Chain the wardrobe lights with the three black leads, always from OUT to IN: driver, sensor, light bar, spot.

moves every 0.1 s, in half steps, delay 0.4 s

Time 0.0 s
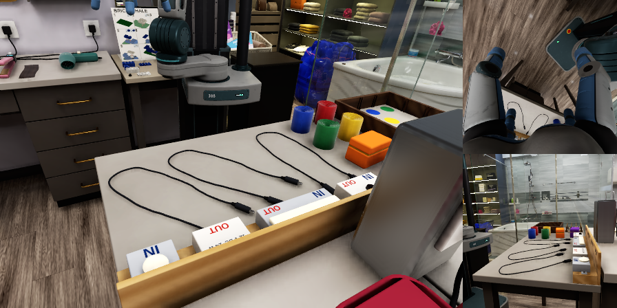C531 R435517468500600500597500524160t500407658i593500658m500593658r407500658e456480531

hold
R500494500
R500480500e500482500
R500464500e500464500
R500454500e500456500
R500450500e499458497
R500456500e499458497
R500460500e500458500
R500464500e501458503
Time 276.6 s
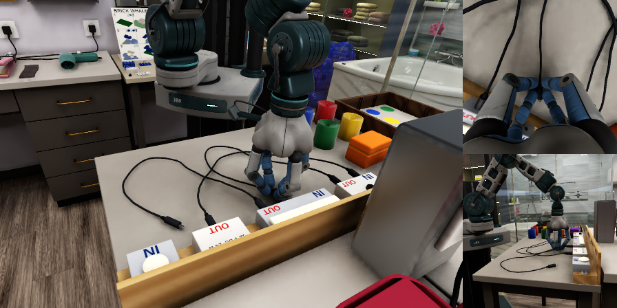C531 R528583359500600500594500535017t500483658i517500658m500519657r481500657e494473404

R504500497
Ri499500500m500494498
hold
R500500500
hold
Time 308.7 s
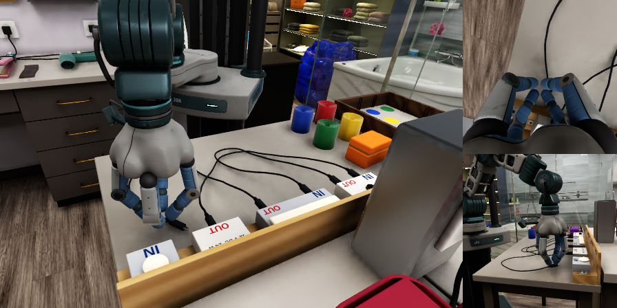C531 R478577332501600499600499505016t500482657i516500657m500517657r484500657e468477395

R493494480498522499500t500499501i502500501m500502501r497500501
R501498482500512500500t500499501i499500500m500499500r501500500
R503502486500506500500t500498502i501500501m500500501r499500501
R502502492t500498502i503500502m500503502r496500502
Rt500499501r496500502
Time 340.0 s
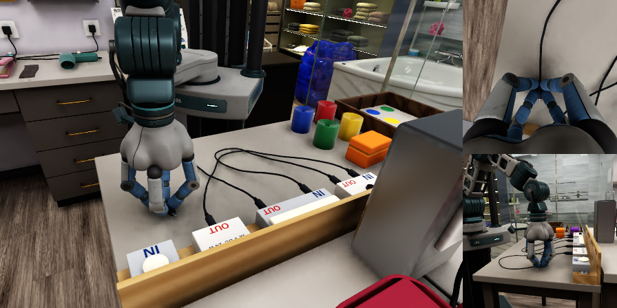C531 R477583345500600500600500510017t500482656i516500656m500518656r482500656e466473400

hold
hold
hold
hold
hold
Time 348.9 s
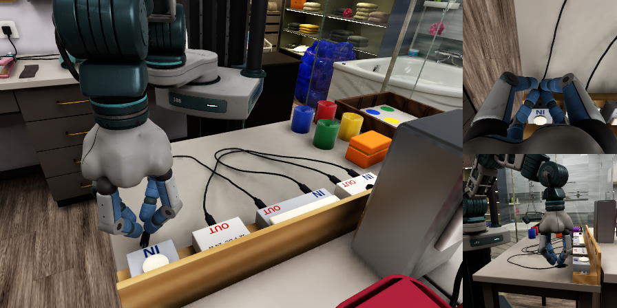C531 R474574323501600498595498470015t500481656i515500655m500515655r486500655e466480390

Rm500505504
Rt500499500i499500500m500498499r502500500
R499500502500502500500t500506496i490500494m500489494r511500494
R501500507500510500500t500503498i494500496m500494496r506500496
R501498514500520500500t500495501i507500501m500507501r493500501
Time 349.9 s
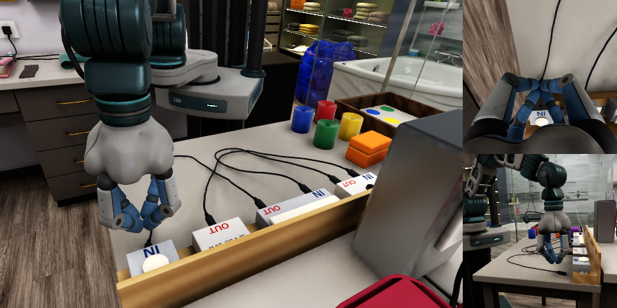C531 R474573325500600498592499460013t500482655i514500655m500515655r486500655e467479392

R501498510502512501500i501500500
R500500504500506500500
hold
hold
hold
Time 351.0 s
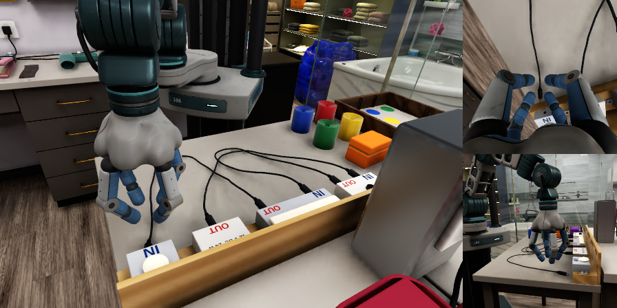C531 R475573331500600499577500437033t500474657i526500658m500526657r474500657e467475396

R500520500
R500514500
R500510500
hold
hold
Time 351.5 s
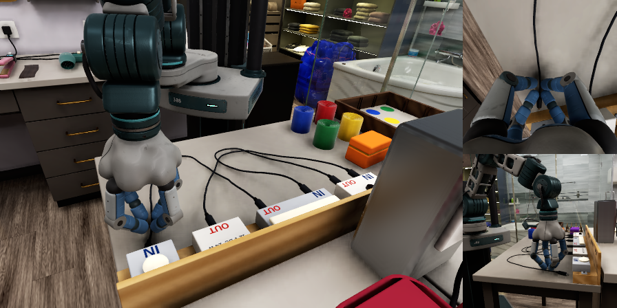C531 R474582332500600500581500442020t500479656i518500655m500518655r482500655e467478393

Rt500505500i495500500m500495500r505500500
hold
Rt500505500i494500500m500495500r505500500
Rt500505500i494500500m500495500r505500500
Rt500505500i495500500m500495500r505500500
Rt500505500i494500500m500495500r505500500
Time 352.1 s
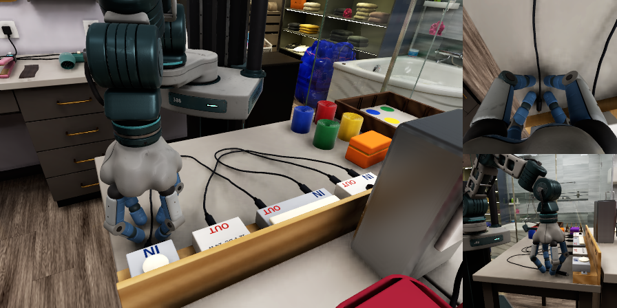C531 R474583332500600500581500442027t500477658i523500658m500523658r476500658e467479392

Rt500505500i494500500m500495500r505500500
Rt500505500i494500500m500495500r505500500
Rt500505500i494500500m500495500r505500500
Rt500506500i494500500m500494500r506500500
R497502501500498500500t500506499i494500499m500493499r507500499
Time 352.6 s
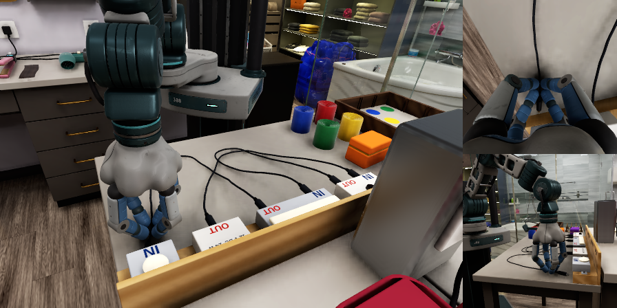C531 R474583332500600500581500442011t500485658i514500658m500516658r484500658e467479392

R491504508500488500500t500505497i493500496m500494497r506500497
R480504519500476500500t500512493i482500490m500484491r516500491
R473502524500468500500t500524485i466500476m500467477r533500477
R473502524500466500500t500534475i453500459m500454460r546500460
R479502520502472501500t500535473i451500455m500452456r547500456
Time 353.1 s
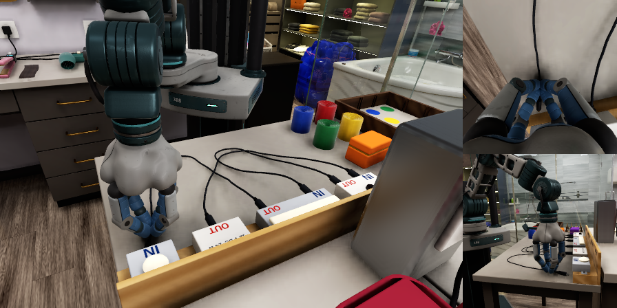C531 R474583332500600500582500442003t500489660i511500660m500512659r488500659e467479392

R488500514502480501500i453500456m500454457r546500457
R493500505500490500500t500525482i463500469m500464470r536500470
R496500503t500505494i488500490m500488490r512500490
Rt500491499i508500498m500508498r492500498
Rt500490500i511500499m500510499r489500499
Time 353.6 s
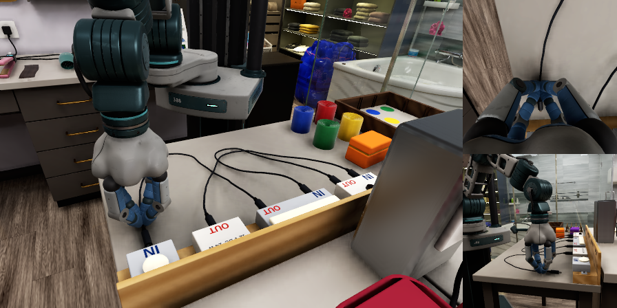C531 R469583337500600500594500465000t500491658i508500658m500509658r491500658e463476396

R501500498m500511500r489500500
Rm500506501r494500501
Rm500502501r499500501
R500498500m500499501
R500488500
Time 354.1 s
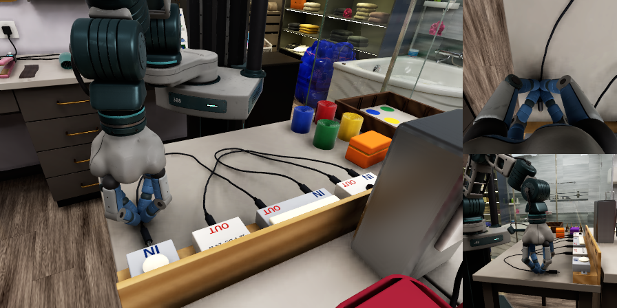C531 R468583338500600500595500469011t500485657i514500657m500515656r486500656e462476396

R500478500t500493500i506500500m500506500r494500500
R500476500
R500480500
R500490500
hold
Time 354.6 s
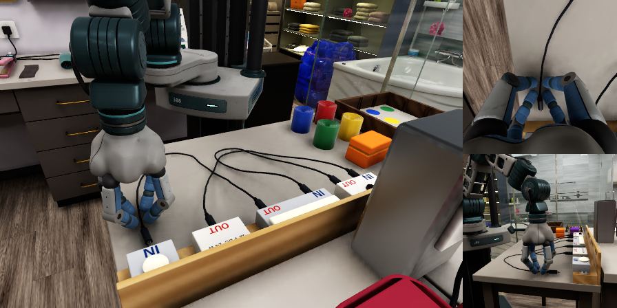C531 R468582338500600500595500469020t500481657i520500657m500520658r480500657e462476397

hold
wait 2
R507502488500498500500
R514504476500496500500
R515508469500494500500
R514512471500494500500
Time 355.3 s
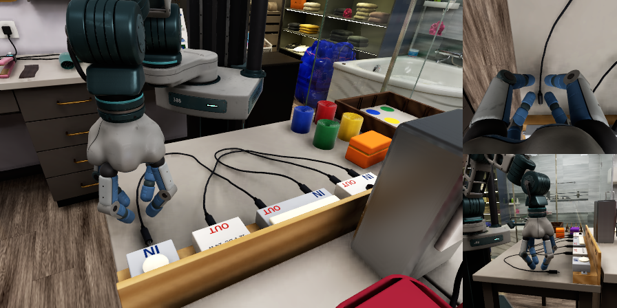C531 R468578338500600500595500469033t500474657i526500657m500526657r474500657e462474398

R510514483
R505516491
R500514496
R500510500
R500506500
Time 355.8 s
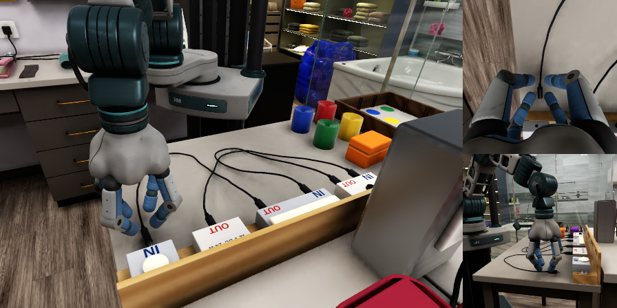C531 R471580333500600500596500473033t500474657i526500657m500526657r474500657e465478393

hold
hold
hold
hold
R500498500
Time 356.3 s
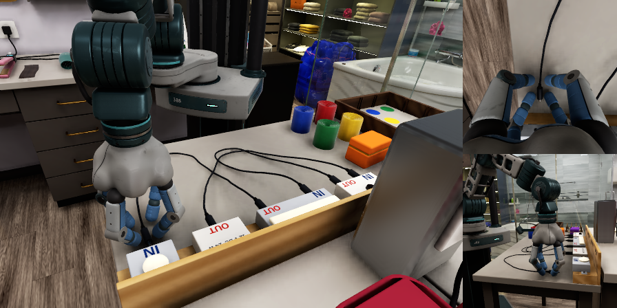C531 R472583331500600500596500473033t500474657i526500657m500526657r474500657e465480391

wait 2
Rt500506500i495500500m500494500r506500500
Rt500503499i497500499m500496499r503500499
Rt500510495i485500493m500484493r515500493
Rt500505500i496500500m500495500r504500500
Rt500502502
Rm500507503r493500503
Rt500502501i499500502r494500502
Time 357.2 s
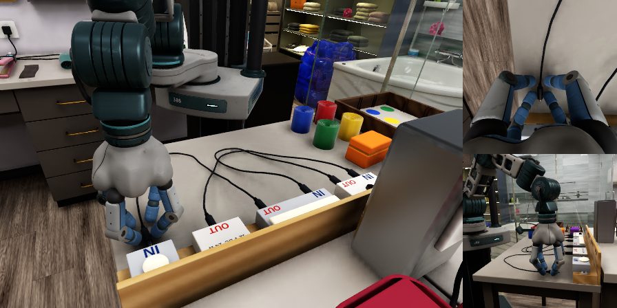C531 R472583331500600500596500473026t500477657i523500657m500523657r477500657e465480392

Rt500505497i494500497m500493497r506500497
Rt500506497i492500496m500489496r510500496
Rt500501501i499500501m500497501r503500501
Rt500501500i498500499m500498499r502500499
Rt500501499i498500499m500498498r502500498
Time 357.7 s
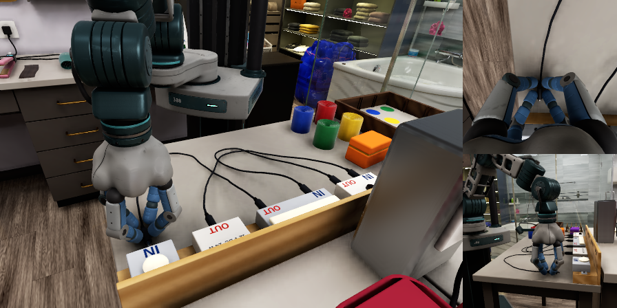C531 R472583331500600500596500473020t500482658i518500657m500521657r479500657e465480392

Rt500504498i494500498m500495498r505500498
R501500498i496500499
R501500498
R502500497
hold
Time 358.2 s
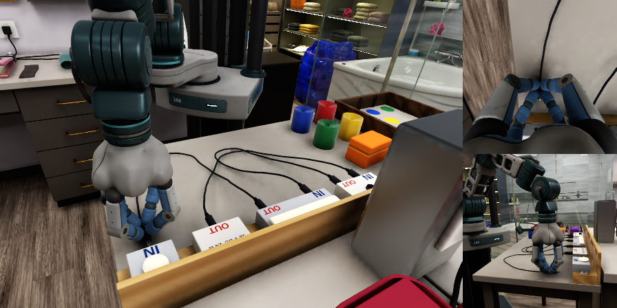C531 R472583331500600500596500473009t500487656i513500655m500515656r484500656e465480392

R502502497
hold
hold
hold
Ri499500500m500498499r502500499
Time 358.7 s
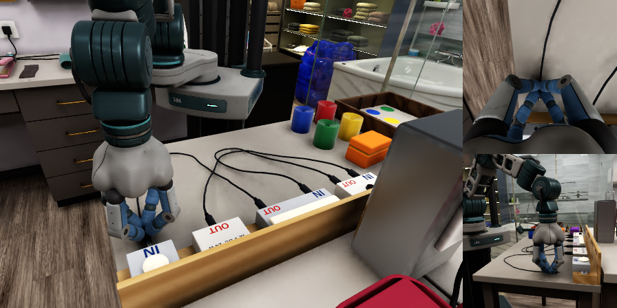C531 R472583330500600500596500473007t500488655i511500655m500514656r485500656e465480391

Rt500499500i501500500m500499500r501500500
Rt500498500i502500500m500502500r498500500
Rt500495500i505500500m500504500r495500500
Rt500490501i510500501m500511501r489500501
Rt500490501i511500501m500513501r487500501
Rt500492501i509500502m500510501r491500501
Rt500495501i506500502m500503501r498500501
hold
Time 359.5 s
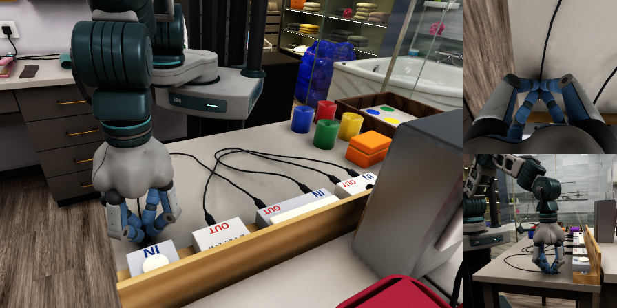C531 R472583330500600500596500473012t500485655i514500655m500516656r482500656e465480391

hold
hold
Ri501500500
hold
hold
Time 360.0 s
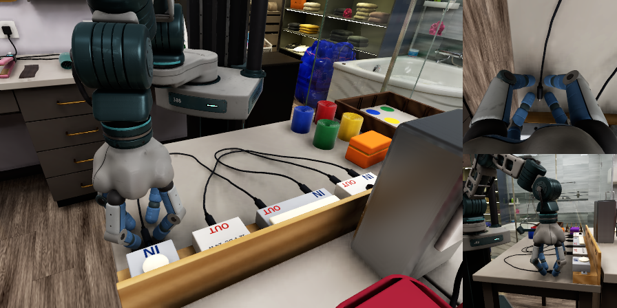C531 R472583330500600500596500473033t500474657i525500658m500526658r474500658e465480391

R499500502500502500500
R498500503500506500500
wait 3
Rt500505500i495500500m500495500r506500500
Rt500510500r511500500
Rt500505500i495500500m500494500r505500500
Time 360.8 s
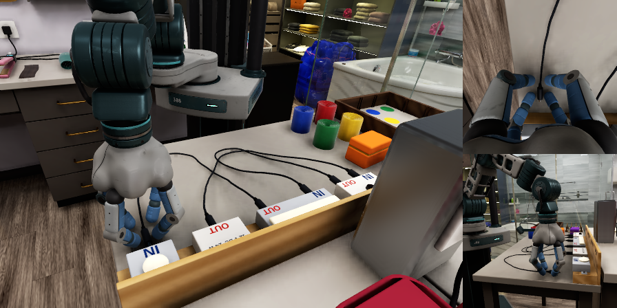C531 R472583330500600500596500471033t500474657i526500658m500526658r474500658e465480391

Rt500505500i495500500m500494500r506500500
Ri495500500m500494500
Rt500503499i496500498m500496498r505500498
Rt500506497i490500495m500489494r512500494
Rt500503498i495500497m500494496r507500496
hold
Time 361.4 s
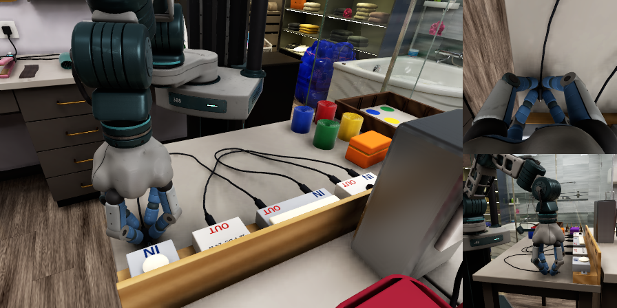C531 R472583330500600500596500471018t500482657i519500658m500520658r482500658e465480391

Rt500499500
R501500498r506500497
R502500497
R502500497
hold
hold
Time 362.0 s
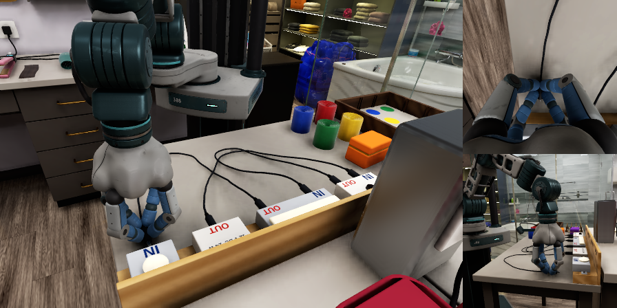C531 R472583330500600500596500471012t500487655i513500655m500518657r484500657e465480391

hold
Rt500499500i501500500m500496498r504500498
Rt500495501i506500501m500501499r499500499
Rt500490502i511500502m500506500r493500500
Rt500489502i512500503m500507501r491500501
Rm500507501r491500501
Rm500504501r495500501
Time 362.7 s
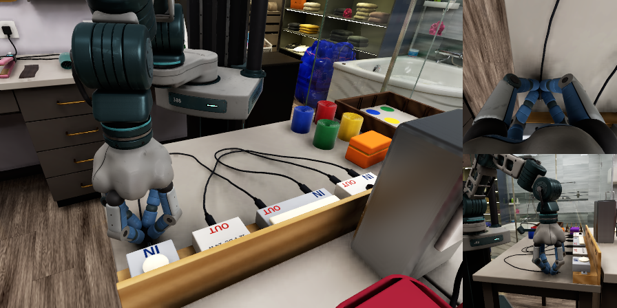C531 R472583330500600500596500471013t500486655i513500655m500518657r484500657e466480391

hold
hold
hold
hold
hold
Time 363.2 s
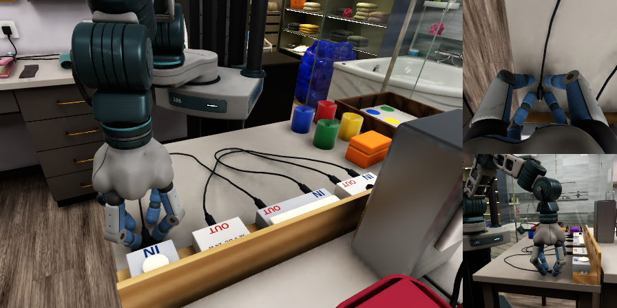C531 R472583330500600500596500471033t500474657i525500657m500526657r474500658e466480391

hold
R502500501500506500500
R502500501500510500500
hold
hold
hold
